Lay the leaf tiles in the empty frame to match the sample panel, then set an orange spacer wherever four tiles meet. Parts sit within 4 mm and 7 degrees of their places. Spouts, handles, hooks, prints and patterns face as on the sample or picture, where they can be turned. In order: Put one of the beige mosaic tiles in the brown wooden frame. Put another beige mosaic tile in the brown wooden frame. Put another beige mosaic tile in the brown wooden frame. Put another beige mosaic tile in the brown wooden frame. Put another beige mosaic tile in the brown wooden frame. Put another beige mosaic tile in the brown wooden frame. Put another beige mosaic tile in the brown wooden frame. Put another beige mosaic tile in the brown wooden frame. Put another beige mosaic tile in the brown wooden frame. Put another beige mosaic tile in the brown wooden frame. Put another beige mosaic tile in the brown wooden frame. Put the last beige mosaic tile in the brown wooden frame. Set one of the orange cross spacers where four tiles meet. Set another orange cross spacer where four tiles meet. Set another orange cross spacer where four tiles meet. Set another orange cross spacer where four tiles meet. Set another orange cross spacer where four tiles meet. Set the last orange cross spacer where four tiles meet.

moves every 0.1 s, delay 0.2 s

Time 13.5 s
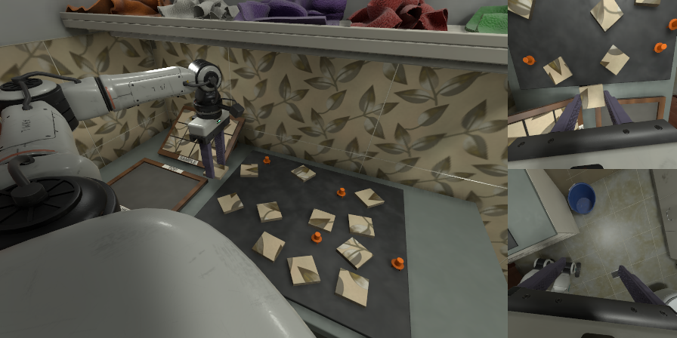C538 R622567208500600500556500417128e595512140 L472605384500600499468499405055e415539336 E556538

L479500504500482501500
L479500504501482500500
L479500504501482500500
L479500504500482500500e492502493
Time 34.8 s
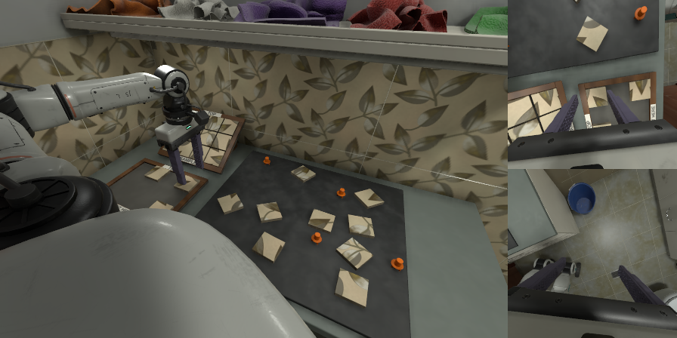C538 R622568209500600500556500417128e595512140 L458608381500600500454500411070e406538327 E556538

L548500507500507500500
L548500507500507500500
L548500506500507500500
L548500506501507499500
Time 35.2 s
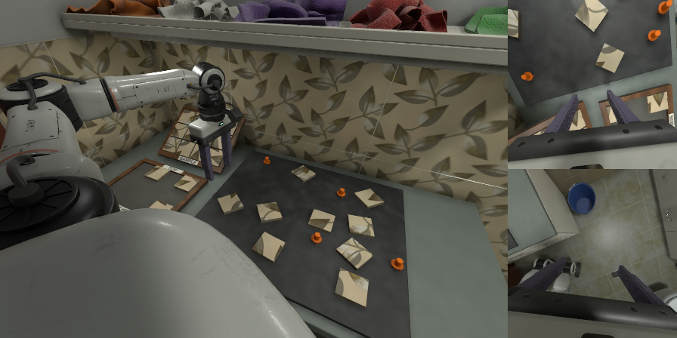C538 R622568209500600500556500417128e595512139 L478607384500600500445499417070e419539339 E556538

L548500507501507499500
L548500507500507500500e541501516
L548500507500508500500e543499514
L548500507501508499500
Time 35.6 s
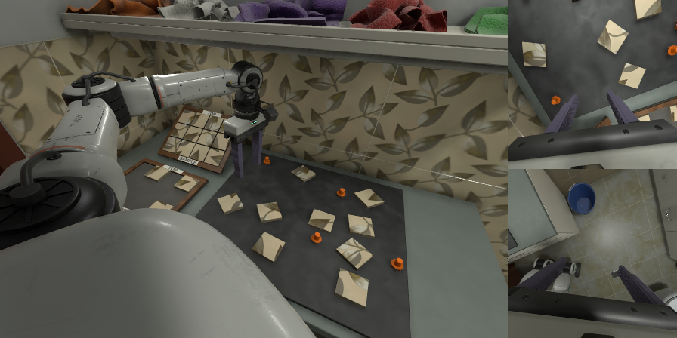C538 R622568209500600500556500417128e595512139 L500607387500600500436500423070e436541348 E556538

L547501506501507499500
L547501506501507500500
L546503507501507500500
L542504506500506499500
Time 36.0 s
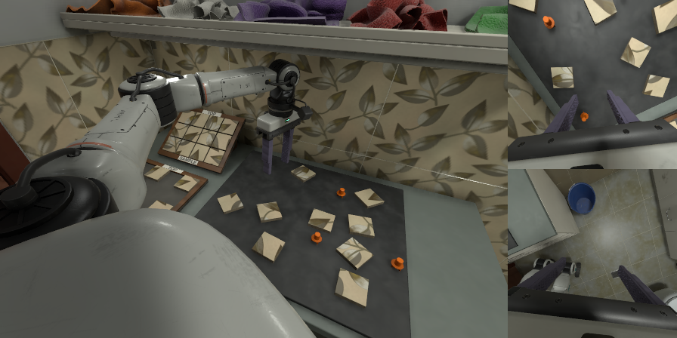C538 R622568208500600500556500417128e595512139 L521607390500600499427500431070e456541353 E556538

L530506504500504499500
L518505503501503500500
L508503502
hold
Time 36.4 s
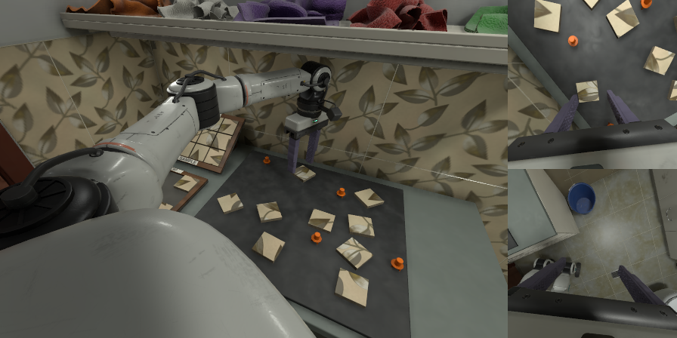C538 R622568209500600500556500417128e594512139 L539609392500600499422499438070e475542353 E556538

hold
hold
hold
L500506500
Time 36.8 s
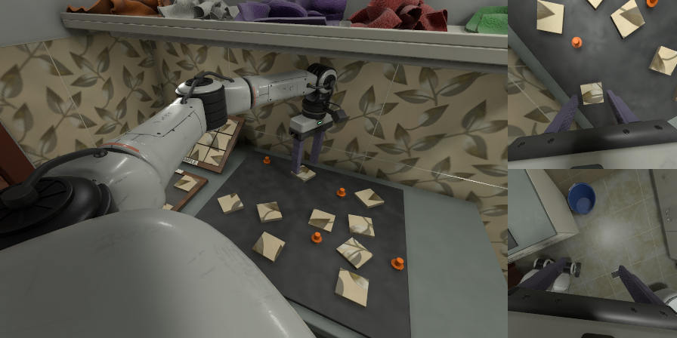C538 R622568209500600500556500417128e595512139 L541610393500600500421500439070e478542352 E556538

L500512500
L500512500
L500509500
L500506500
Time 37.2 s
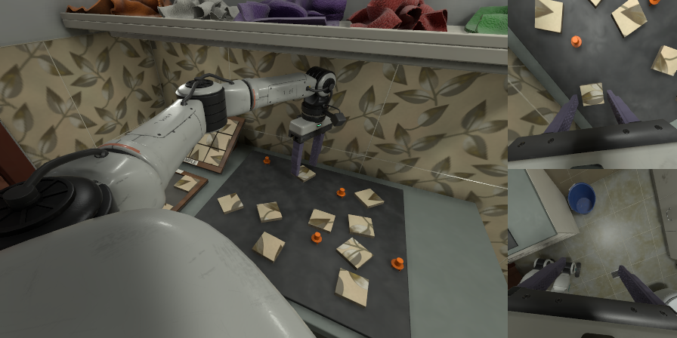C538 R622568209500600500556500417128e595512140 L541612393500600500421500439070e478544352 E556538

L500504500500501500479
hold
L500501500
hold
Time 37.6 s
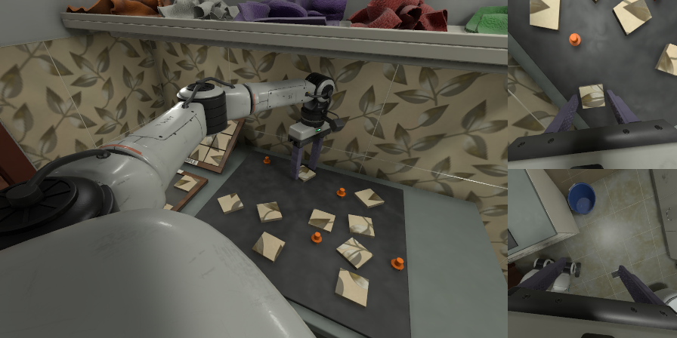C538 R622568208500600500556500417128e595512139 L541615393500600500420500439070e478545352 E556538

hold
hold
L500500500500500500492
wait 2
L500493500
L499485499
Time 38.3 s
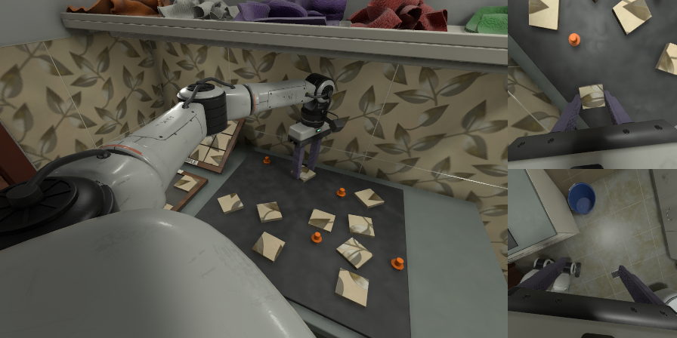C538 R622568208500600500556500417128e595512139 L541615393500600500420500440055e478545352 E556538

L494481498500499499500
L486483497500498500500
L473487494500496500500
L462491492500494500500
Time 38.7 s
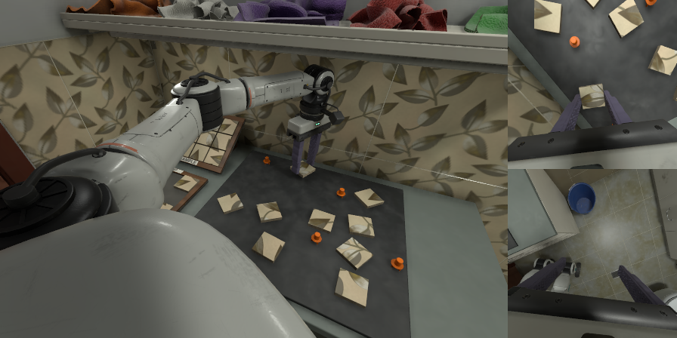C538 R622568209500600500556500417128e595512140 L539609392500600500421500439055e476543353 E556538

L454495491499494500500
L451498491499494500500
L451500492499494500500
L451500493499493501500
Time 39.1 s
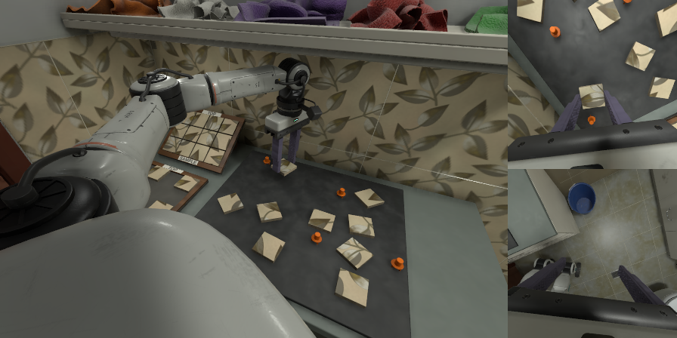C538 R622568208500600500556500417128e595512139 L522606389500600501426501433055e458542353 E556538

L451500494499493501500
L450500494499494500500
L450500496499494500500
L450500497500493501500
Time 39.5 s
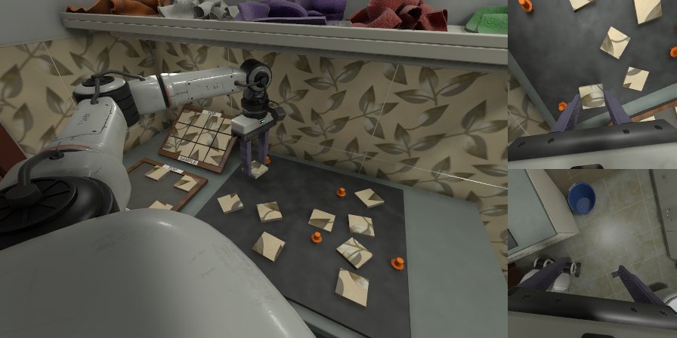C538 R622568208500600500556500417128e595512139 L500606385500600500434501425055e437541348 E556538

L451500498500493501500
L451500499499494500500e468498479
L450500500499494500500e470501478
L450500501500493501500
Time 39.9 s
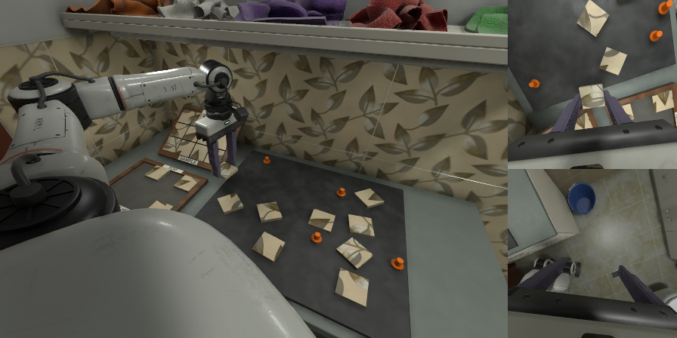C538 R622568208500600500556500417128e595512139 L477606384500600500441500419055e419539339 E556538

L450500503500493501500
L451502504500494501500
L453505504500494500500
L457509504500495500500e486501483
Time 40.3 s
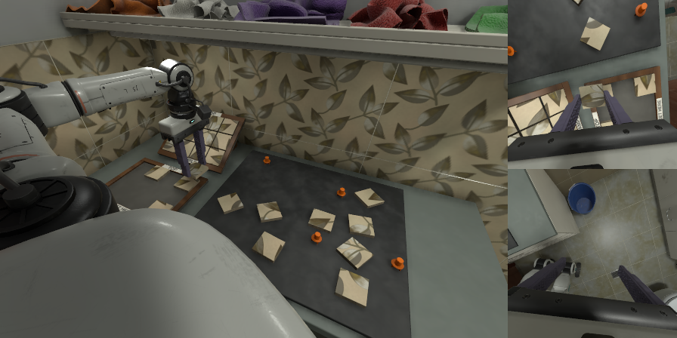C538 R622567209500600500556500417128e595512140 L455606385500600500450500413055e407539329 E556538

L469510503500496501500e492503490
L482509503500497501500
L492505502
hold
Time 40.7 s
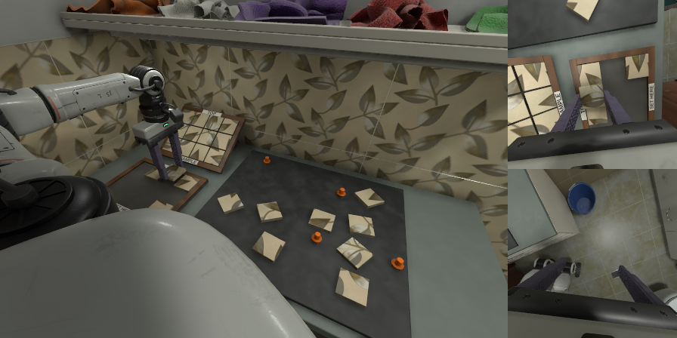C538 R622567209500600500556500417128e595512139 L439610386500600500456500410055e402539321 E556538

hold
L500500500
hold
L500504499
L500508499
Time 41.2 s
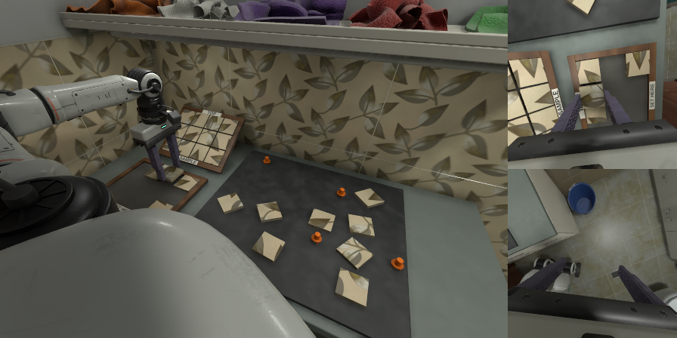C538 R622567208500600500556500417128e595512139 L437611386500600500457500410055e401539321 E556538

L500508499
L501507500
L501505500
L501503501
